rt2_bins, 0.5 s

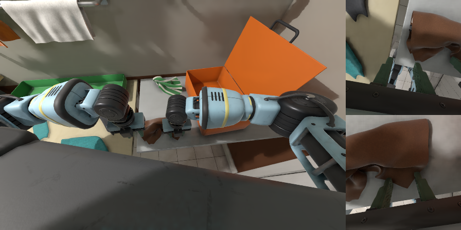R 398 31 796, 1 -1 -100, 30 -96 1, 44. L 340 193 868, 0 0 -100, 29 -96 0, 41. Base. Head 9 57. Camera 178 11 1308, 53 9 -84, 16 -99 0

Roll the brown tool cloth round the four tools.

0 128 127 124 129 128 128 153 128 128 128 128 128 128 160 128 128 128 128 128
